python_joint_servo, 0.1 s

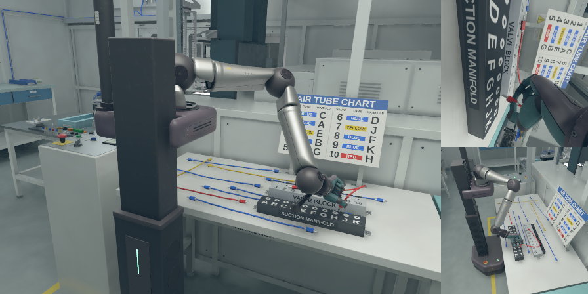R joints 47 95 -43 88 -31 -87 -31, 292 -513 80, 35 -76 -55, 91 42 0, 1, tips 19 35 107, 19 57 108, 6 45 63, -10 43 56, -22 42 51. Torso joints 880. Base. Camera -749 -530 554, 87 40 -29, 43 -90 2
arm.servo_j([0.822, 1.662, -0.744, 1.528, -0.539, -1.520, -0.538])
arm.gripper.move(0.001)
arm.move_thumb(0.019, 0.035, 0.107)
arm.move_index(0.019, 0.057, 0.108)
arm.move_middle(0.006, 0.045, 0.063)
arm.move_ring(-0.010, 0.043, 0.056)
arm.move_little(-0.022, 0.042, 0.051)
torso.move(0.880)
base.move(0.000, 0.000, 0.000)

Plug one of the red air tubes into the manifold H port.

arm.servo_j([0.820, 1.661, -0.744, 1.529, -0.539, -1.519, -0.537])
arm.gripper.move(0.000)
arm.move_thumb(0.021, 0.059, 0.089)
arm.move_index(0.024, 0.035, 0.091)
arm.move_ring(-0.011, 0.043, 0.056)
arm.move_little(-0.021, 0.041, 0.051)
